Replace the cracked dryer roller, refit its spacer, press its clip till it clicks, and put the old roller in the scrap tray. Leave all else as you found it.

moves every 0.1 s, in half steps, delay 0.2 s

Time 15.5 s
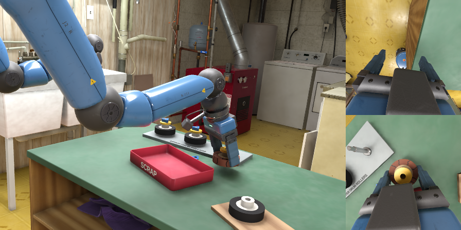C514 R542589477531594514540500408073e462543419 L428578556500600500572500430094e378544498

R500510500
hold
hold
hold
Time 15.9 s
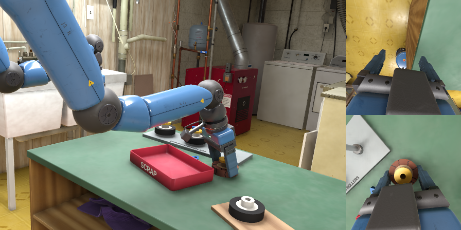C514 R542595477531594514540500408083e461543418 L428579556500600500572500430094e378544498

hold
hold
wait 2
R500486500
R500472500500500500506
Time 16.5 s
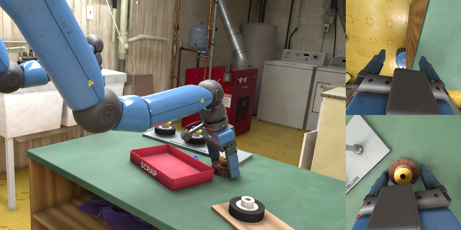C514 R542595477531594514540500408088e461543418 L428579556500600500572500430094e378544498

R500458494
R499450483
R498456453
R498468425
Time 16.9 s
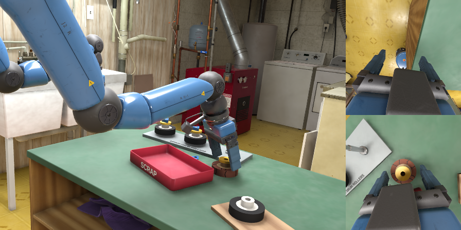C514 R542588476531594514540500408088e462543418 L428579556500600500572500430094e378544498

R498480407
R498486401
R498490401
R499490399
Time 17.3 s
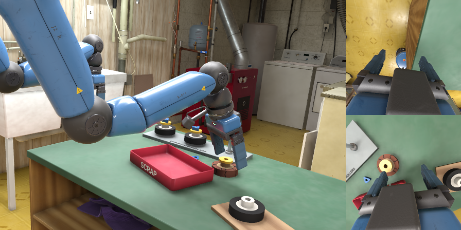C514 R541582459531594514540500409094e458546411 L428579556500600500572500430094e378544498

R499490399
R498490401
R496492402
R498494407
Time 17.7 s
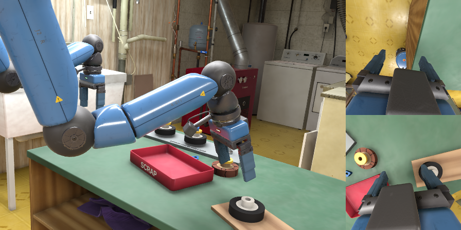C514 R541580437531594514540500409094e453550402 L428579556500600500572500430094e378544498

R498504425
R499514449
R499516473
R501514490
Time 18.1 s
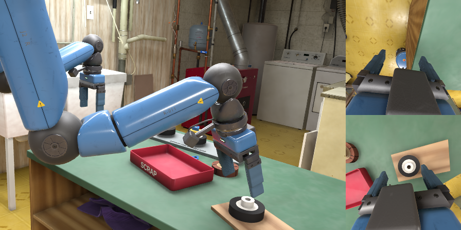C514 R541580418531594514540500409094e448552395 L428578556500600500572500430094e378544498

R500508497
hold
hold
hold
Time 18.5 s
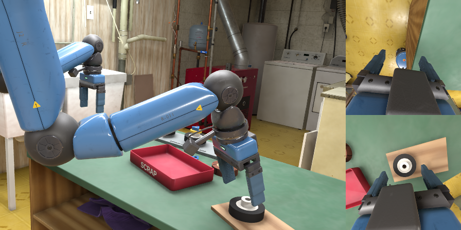C514 R540582416531594514540500408094e447552395 L428579556500600500572500430094e378544498

hold
hold
R500500503
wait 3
R506510500
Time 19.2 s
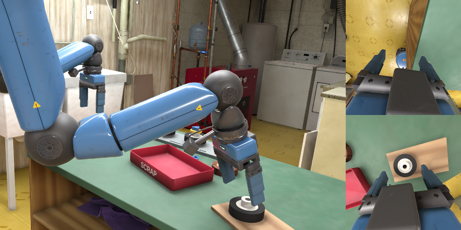C514 R541582417531594514540500408094e447552395 L428579556500600500572500430094e378544498

R510522501
R514536502
R517544504
R513538503
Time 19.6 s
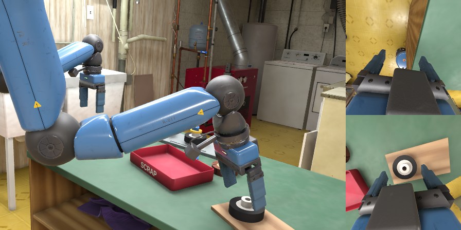C514 R542586417531594514540500408094e448552395 L428579556500600500572500430094e378544498

R507524501
R501512498
hold
hold
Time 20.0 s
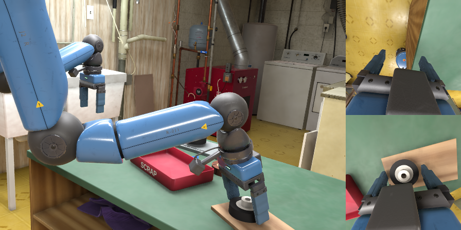C514 R545593417531594514540500408094e449552395 L428579556500600500572500430094e378544498

R500498500500500500467
hold
hold
hold
hold
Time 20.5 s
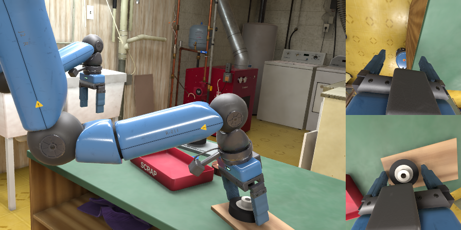C514 R544593417531594514540500408094e449552395 L428579556500600500572500430094e378544498

hold
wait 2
R500492500
R500482500
R500470500
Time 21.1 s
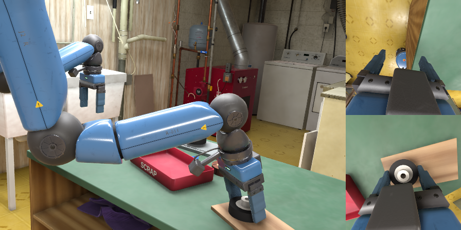C514 R544593417531594514540500408075e449552395 L428579556500600500572500430094e378544498

R499462504
R501456524
R504456548
R505468575
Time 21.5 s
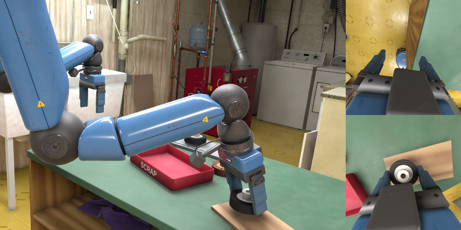C514 R544587418531594514540500408075e450551395 L428579556500600500572500430094e378544498

R506478595
R506484602
R504486603
R506486602
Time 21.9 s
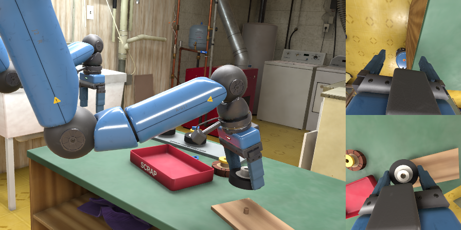C514 R546580436531594513540500408075e457549403 L428579556500600500572500430094e378544498

R507486603
R507486603
R506486602
R506486602
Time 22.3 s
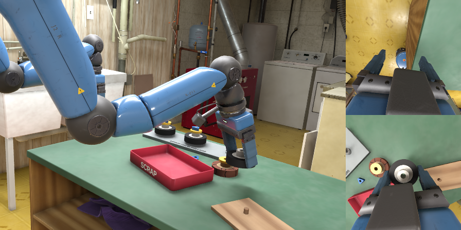C514 R547578456531594513540500408075e462545410 L428579556500600500572500430094e378544498

R504486603
R506484602
R506484602
R505486599
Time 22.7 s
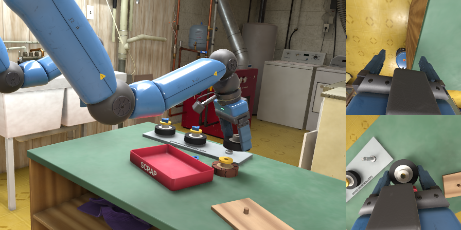C514 R548575478531594513540500408075e468538423 L428579556500600500572500430094e378544498

R505490593
R503500576
R503512555
R504514527
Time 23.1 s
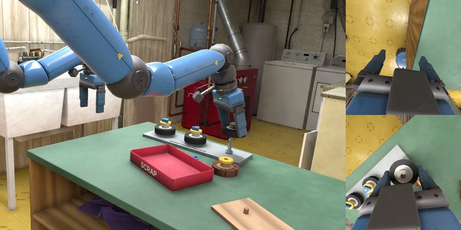C514 R550573500531594513540500408075e474526437 L428579556500600500572500430094e378544498

R501512508
hold
hold
hold
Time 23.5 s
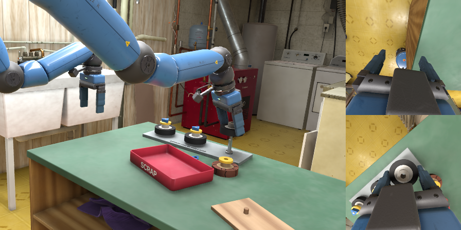C514 R550576508531594514540500408075e476520442 L428579556500600500572500430094e378544498

hold
R498504499
R500510497
R501516498
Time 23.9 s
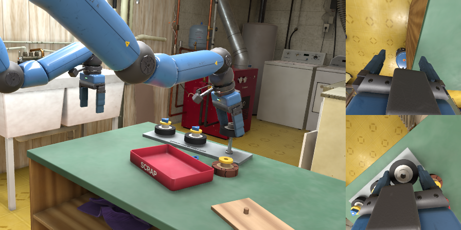C514 R550576508531594514540500408075e476520442 L428579556500600500572500430094e378544498

R500518500
R498518499
R498518499
R500512500
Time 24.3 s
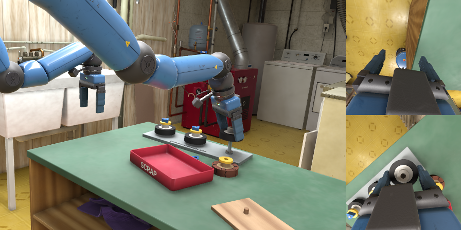C514 R550580508531594514540500408075e477520442 L428579556500600500572500430094e378544498

hold
hold
hold
R498512499
R498526499
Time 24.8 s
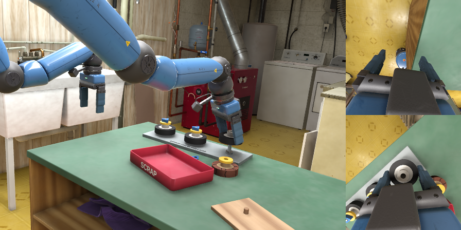C514 R550582508531594514540500408075e477520442 L428579556500600500572500430094e378544498

R500532500
R500530500
R498520499
R498512499500500500513
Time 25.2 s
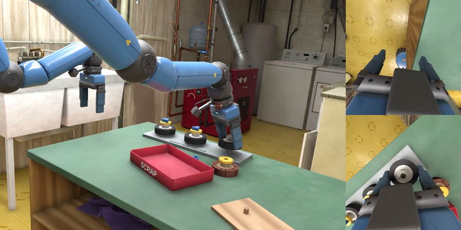C514 R550587508531594514540500408075e477519443 L428579556500600500572500430094e378544498

hold
R500500500
hold
hold
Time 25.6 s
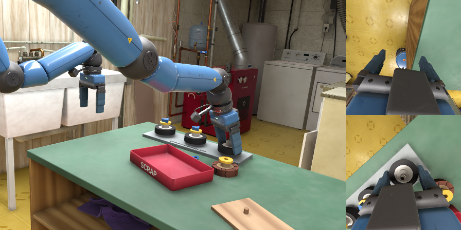C514 R550590508531594514540500408084e478518443 L428579556500600500572500430094e378544498

hold
R500488500
R498474499
R498460496
R496452486500500500474
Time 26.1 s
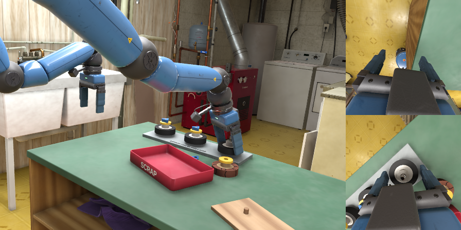C514 R550589508531594514540500408088e478518443 L428579556500600500572500430094e378544498

R489456464
R479472438
R474484420
R471492410
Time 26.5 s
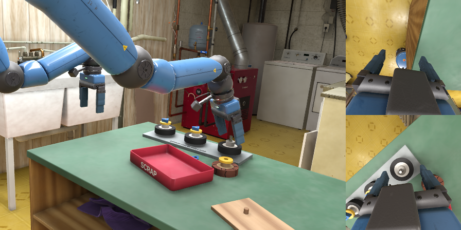C514 R549580504531594514540500408081e475525439 L428579556500600500572500430094e378544498

R468498410
R472502416
R479512435
R487520457
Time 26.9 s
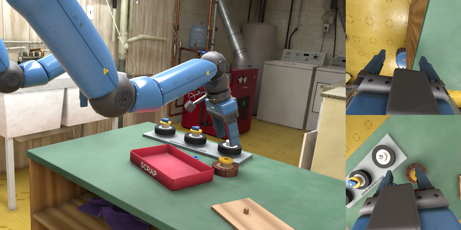C514 R543578486531594514540500409062e466538425 L428579556500600500572500430094e378544498

R493520478
R498514490
hold
R500502500
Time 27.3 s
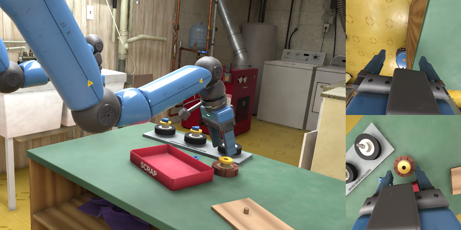C514 R539581476531594514540500409062e461543418 L428578556500600500572500430094e378544498

hold
hold
R502506501
R506516502
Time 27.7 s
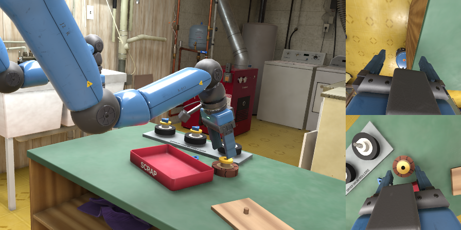C514 R539582475531594514540500408062e461544418 L428579556500600500572500430094e378544498

R509526505
R510530506
R507526504
R504518501
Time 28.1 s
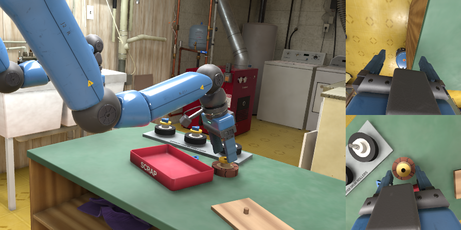C514 R541586476531594514540500408062e461543418 L428579556500600500572500430094e378544498

hold
hold
R498498499500500500464
hold
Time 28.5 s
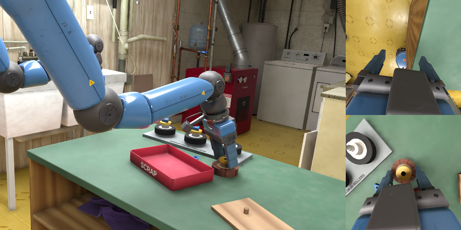C514 R542590477531594514540500408062e462543419 L428579556500600500572500430094e378544498

R500500500
hold
hold
hold
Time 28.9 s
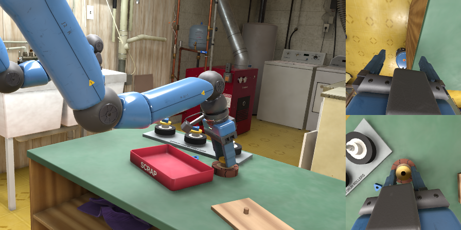C514 R542590477531594514540500408038e462543419 L428579556500600500572500430094e378544498

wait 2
R500484500
R500466503
R505456522
R511454546
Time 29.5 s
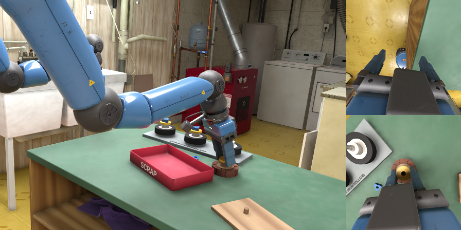C514 R542588477531594514540500408038e462543419 L428579556500600500572500430094e378544498

R519460571
R521470586
R523478593
R522482589
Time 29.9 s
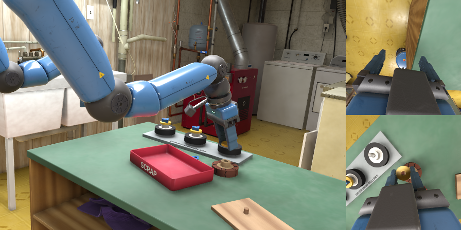C514 R544579486531594514540500408038e467537426 L428578556500600500572500430094e378544498

R517494570
R512506547
R505512525
R502512510
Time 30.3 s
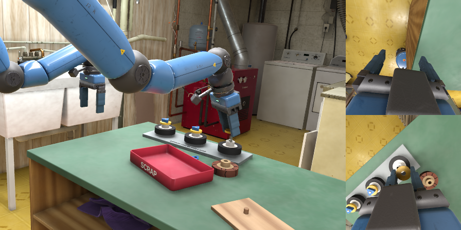C514 R549576505531594513540499408038e475524440 L428579556500600500572500430094e378544498

hold
hold
hold
hold
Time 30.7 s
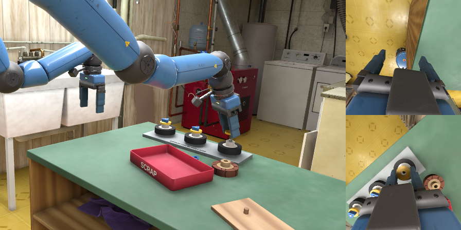C514 R550578508531594514540500408038e476520442 L428579556500600500572500430094e378544498

hold
R498504499
R500510497
R500516497
R500520500
R500522500
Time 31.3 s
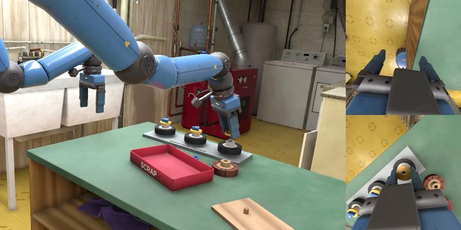C514 R550579508531594514540500408038e476521442 L428579556500600500572500430094e378544498

R500520500
R500512500
hold
R498500499
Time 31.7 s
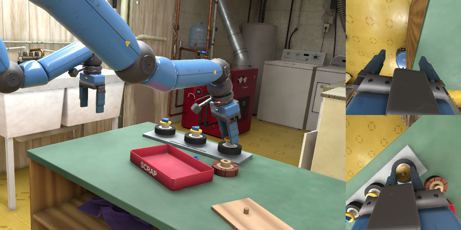C514 R550584508531594514540500408038e477520442 L428579556500600500572500430094e378544498

hold
R498500499500500500516
hold
hold
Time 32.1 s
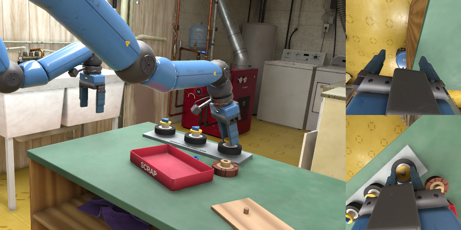C514 R550585508531594514540500408037e477520442 L428579556500600500572500430094e378544498

hold
hold
hold
hold
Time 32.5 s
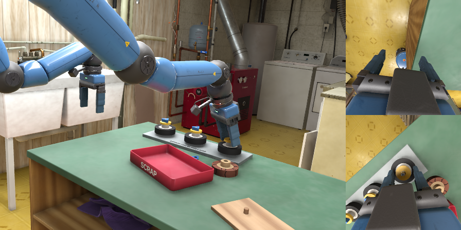C514 R550585508531594514540500408053e476521442 L428579556500600500572500430094e378544498

hold
R500486500
R500474500
R494466498
R485464493500500500495
R468478486
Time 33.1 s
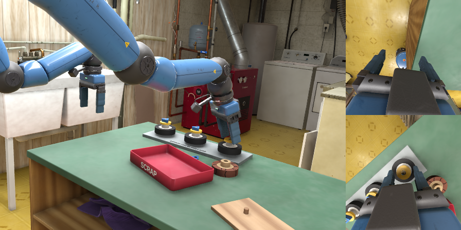C514 R550581508531594514540500408053e476522442 L428579556500600500572500430094e378544498

R450498476
R432516466
R423528464
R423534464
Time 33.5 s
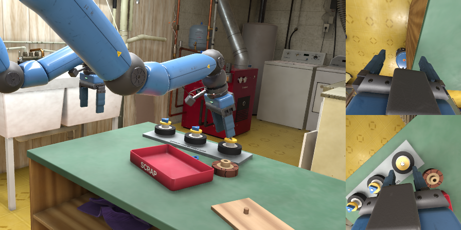C514 R543578505531594514540500408048e470528438 L428579556500600500572500430094e378544498

R431536467
R448536477
R468534486
R482526493
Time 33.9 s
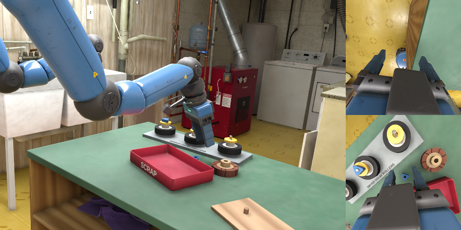C514 R527584497532594514540500408048e458541428 L428578556500600500572500430094e378544498

R494516498
R500506500
hold
hold
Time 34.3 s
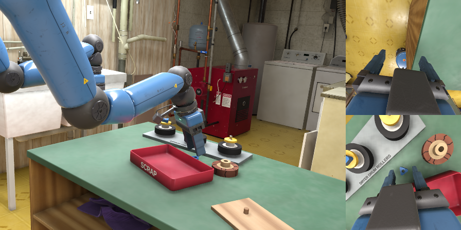C514 R522590495531594514540500408048e454544425 L428579556500600500572500430094e378544498

R504508501
R510520503
R509524502
R502524501
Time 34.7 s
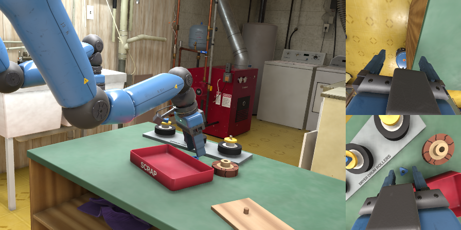C514 R523592495531594514540500408048e455543425 L428579556500600500572500430094e378544498

R498514499
R498504499
hold
R500500500500500500464
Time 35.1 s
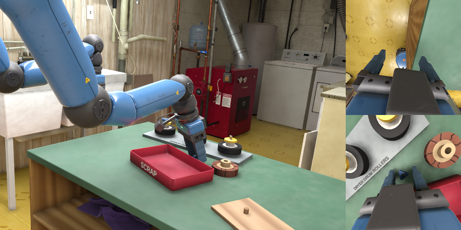C514 R523596495531594514540500408048e455543425 L428579556500600500572500430094e378544498

hold
R500498500
hold
hold
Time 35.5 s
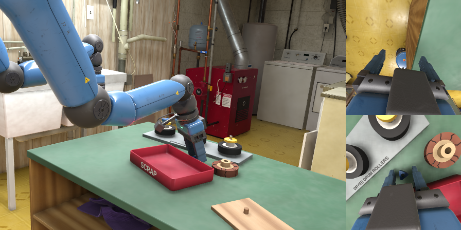C514 R524596495531594514540500408040e455543425 L428579556500600500572500430094e378544498

hold
hold
hold
R502486501
R506470502
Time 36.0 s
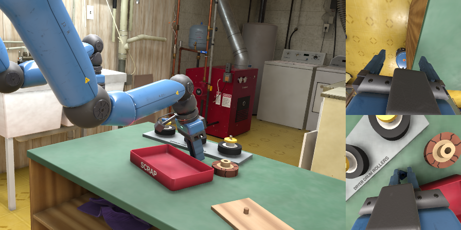C514 R523596495531594514540500408023e455543425 L428579556500600500572500430094e378544498

R521454510
R540446518
R560442528
R575446532
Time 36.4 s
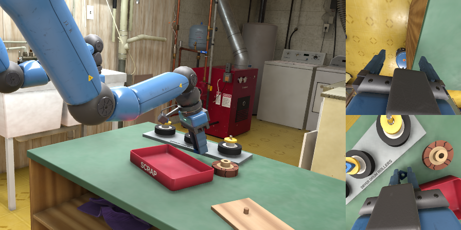C514 R527588497531594514540500408023e457542427 L428578556500600500572500430094e378544498

R578450535
R575456532
R562472526
R544490519
